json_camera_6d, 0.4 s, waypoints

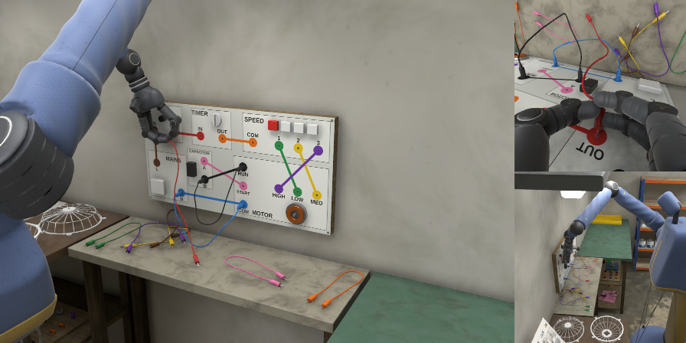R -278 -98 1618, 41 86 30, -83 21 52, 0, tips 0 -12 160, 15 1 160, -15 13 161. Base. Camera 1526, -1 -96 -29
{"arm": {"position": [-0.278, -0.098, 1.618], "rotation": [-0.383, 0.459, -0.802, -0.830, 0.210, 0.516], "gripper": 0.000, "thumb": [0.000, -0.012, 0.160], "index": [0.015, 0.001, 0.160], "middle": [-0.015, 0.013, 0.161]}, "base": [0.000, 0.000, 0.000]}

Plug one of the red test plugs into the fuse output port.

{"arm": {"position": [-0.277, -0.104, 1.618], "rotation": [-0.384, 0.455, -0.803, -0.830, 0.210, 0.516], "gripper": 0.001, "thumb": [0.000, 0.013, 0.140], "index": [0.015, -0.016, 0.147], "middle": [-0.015, -0.009, 0.148]}, "base": [0.000, 0.000, 0.000]}
